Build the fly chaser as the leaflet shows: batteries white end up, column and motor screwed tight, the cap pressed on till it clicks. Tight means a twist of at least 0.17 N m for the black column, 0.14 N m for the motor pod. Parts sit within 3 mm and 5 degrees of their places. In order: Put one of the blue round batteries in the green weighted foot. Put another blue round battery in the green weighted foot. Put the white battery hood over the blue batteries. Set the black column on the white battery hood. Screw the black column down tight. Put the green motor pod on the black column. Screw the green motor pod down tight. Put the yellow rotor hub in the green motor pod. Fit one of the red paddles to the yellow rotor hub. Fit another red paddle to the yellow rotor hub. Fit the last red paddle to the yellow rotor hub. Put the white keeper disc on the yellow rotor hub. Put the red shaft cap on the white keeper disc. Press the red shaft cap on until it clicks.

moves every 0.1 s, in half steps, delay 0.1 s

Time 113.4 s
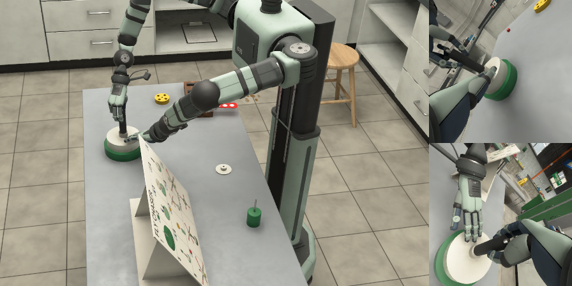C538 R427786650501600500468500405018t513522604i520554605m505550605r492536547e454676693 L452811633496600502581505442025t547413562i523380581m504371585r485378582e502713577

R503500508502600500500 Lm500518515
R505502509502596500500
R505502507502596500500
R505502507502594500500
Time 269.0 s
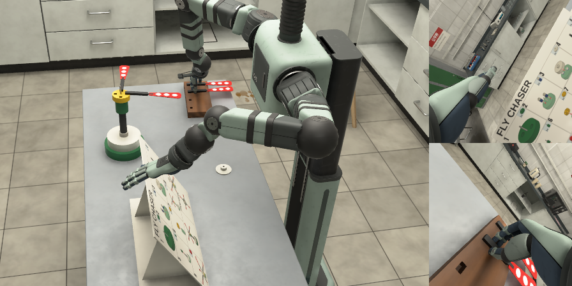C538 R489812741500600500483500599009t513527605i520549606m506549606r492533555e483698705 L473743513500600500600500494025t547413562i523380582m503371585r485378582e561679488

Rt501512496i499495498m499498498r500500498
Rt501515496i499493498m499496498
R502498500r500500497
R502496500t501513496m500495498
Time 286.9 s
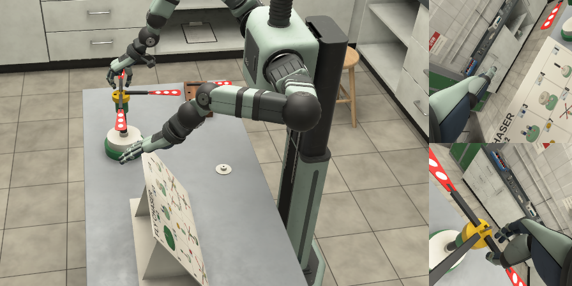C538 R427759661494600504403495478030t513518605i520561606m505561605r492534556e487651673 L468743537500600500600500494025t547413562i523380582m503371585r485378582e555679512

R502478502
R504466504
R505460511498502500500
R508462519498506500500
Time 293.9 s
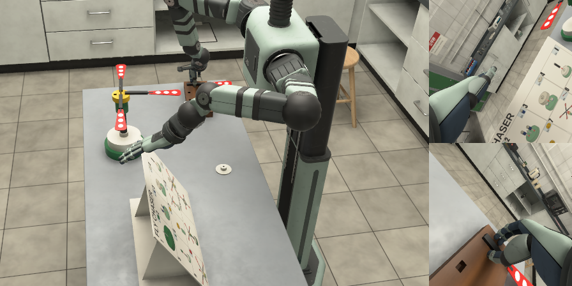C538 R487813755500600500483500598022t513521605i520557605m505555605r492534556e472701719 L468743537500600500600500494025t547413562i523380582m503371585r485378582e555679512

Rt500506500i500494500m500495500
Rt500506500i500494500m500495500
Rt500507500i500494500m500495500
Rt500505499i500493500
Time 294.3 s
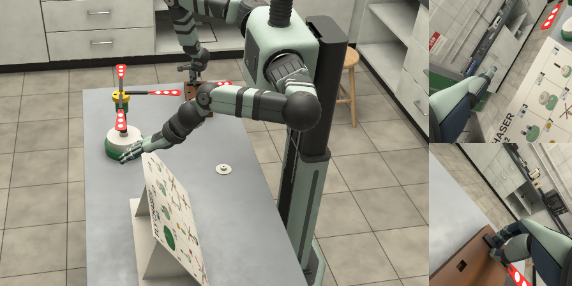C538 R487812754500600500482500598011t513525605i520550606m505548606r492534556e472701719 L468743537500600500600500494025t547413562i523380582m503371585r485378582e555679512

Rt500508498i499497499m500498499
Rt501512496i498496498m499497498r500500498
Rt501517495i498495497m499495497
R502500502t502515495r500500497
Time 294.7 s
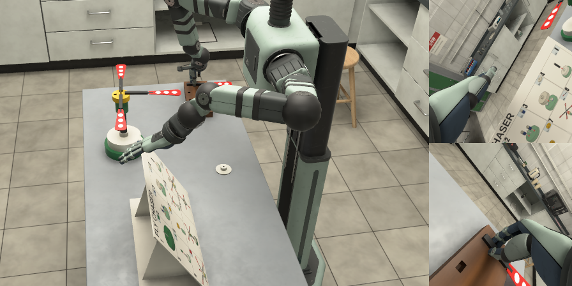C538 R487812755500600500483500598009t512526606i520548606m506547606r492534555e472701719 L468743537500600500600500494025t547413562i523380582m503371585r485378582e555679512

R502496502t502515495i499492497m500493497
R502488502r500500498
R502478502
R502468500r500500498
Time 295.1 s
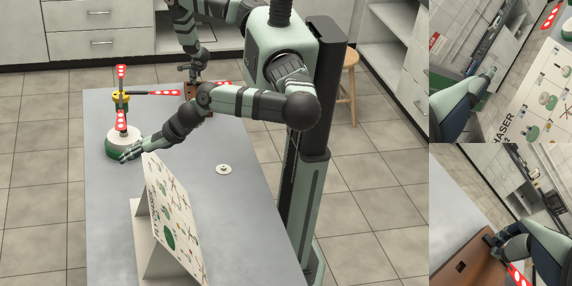C538 R487812755500600500483500598007t512528605i520548606m506547606r492534552e472700719 L468743537500600500600500494025t547413562i523380582m503371585r485378582e555679512

R500458498500498500500
R493452491500492500500m499492496r500500498
R484450482500482500500
R471446471500470500500r500500498
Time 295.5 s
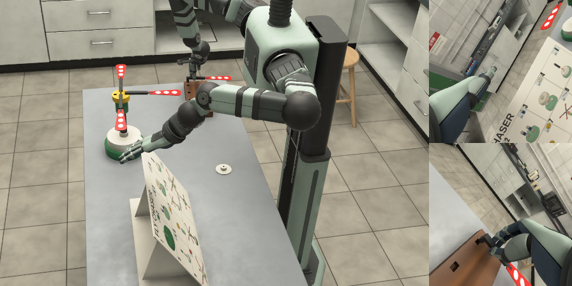C538 R486804754500600500480500598007t512528605i521548606m506547606r492534550e472692719 L468743537500600500600500494025t547413562i523380582m503371585r485378582e555679512

R459442460500458500500
R448438449500448500500
R441436440500440500500r500501499
R436436436500434502500
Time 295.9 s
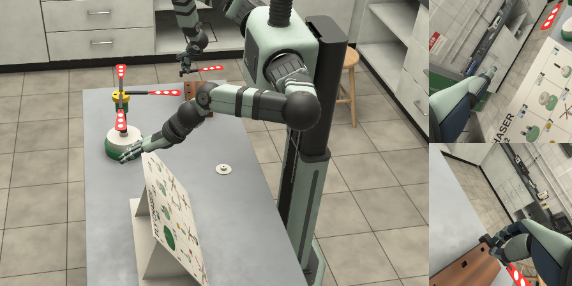C538 R478792746500600500454500589007t512528605i521548606m506547606r492534549e474678713 L468743537500600500600500494025t547413562i523380582m503371585r485378582e555679512

R434436436498434502500
R434436436498432500500
R433436438500432500500r499501499
R435436438500432500500
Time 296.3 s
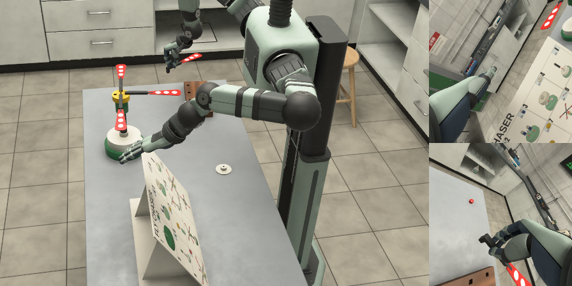C538 R464778732500600500418500558007t512528605i521548606m506547606r492535548e482662711 L468743537500600500600500494025t547413562i523380582m503371585r485378582e555679512

R436436436500434500500
R436434436498434500500
R434434436498432500500
R435436438500434502500
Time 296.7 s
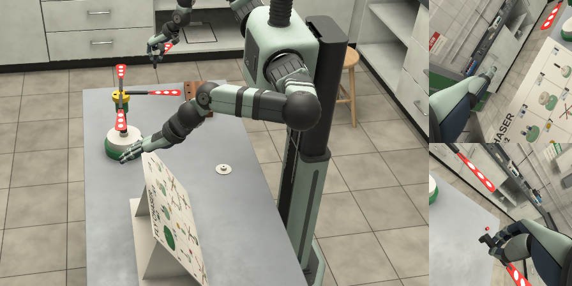C538 R451765719500600500401500513007t512528605i521548606m506547606r491536547e491650709 L468743537500600500600500494025t547413562i523380582m503371585r485378582e555679512

R435436438500434502500
R438438436498434500500
R436438434498434500500
R442448432500436500500
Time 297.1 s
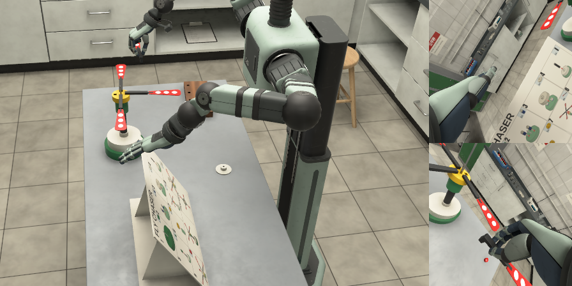C538 R437751705500600500406500465007t512528605i521548606m506547606r491536547e495646706 L468743537500600500600500494025t547413562i523380582m503371585r485378582e555679512

R448456427500434500500
R455470422498434500500
R460480414498434502500
R466494409498434502500
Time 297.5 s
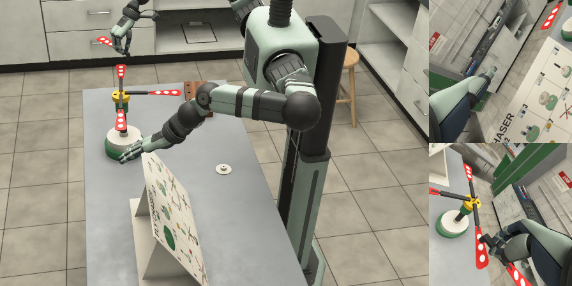C538 R425742689500600500432500426007t512528605i521548606m506547606r491536547e490649703 L468743537500600500600500494025t547413562i523380582m503371585r485378582e555679512

R475504403500436500500
R479514400500436500500
R483520398500438500500
R486524410498444500500
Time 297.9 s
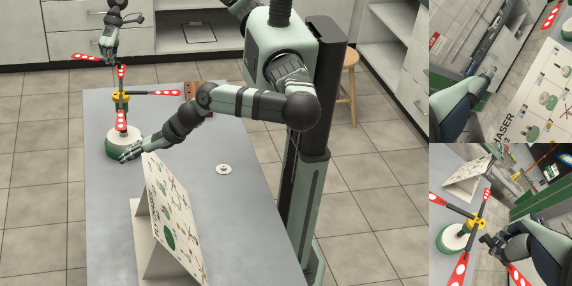C538 R419743669500600501474501403007t512528605i521548606m506547606r491536547e480659698 L468743537500600500600500494025t547413562i523380582m503371585r485378582e555679512

R489524427498454502500
R493522449498468502500
R499522468500480500500
R501522484500488500500
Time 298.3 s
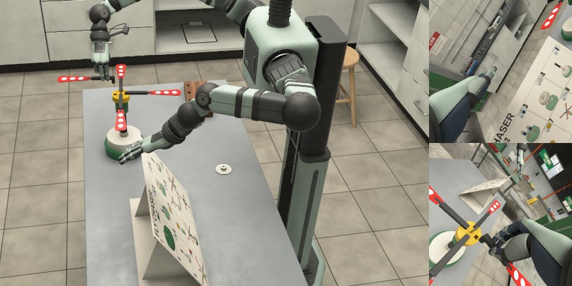C538 R416747654500600500506500400007t512528605i521548606m506547606r491536547e471672692 L468744537500600500600500494025t547413562i523380582m503371585r485378582e555679512

R503520494
R502514500
R502508502
R502504502
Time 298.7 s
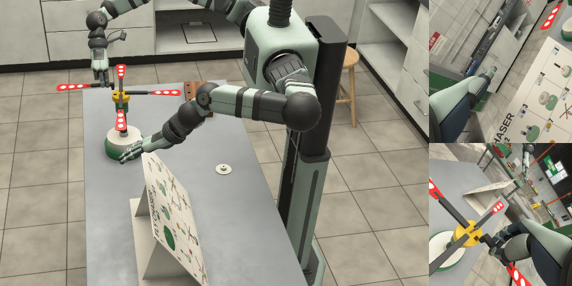C538 R416752650500600500513500401007t512528605i521548606m506547606r491536547e469676690 L468743537500600500600500494025t547413562i523380582m503371585r485378582e556680512

R504502502
hold
hold
R502498502
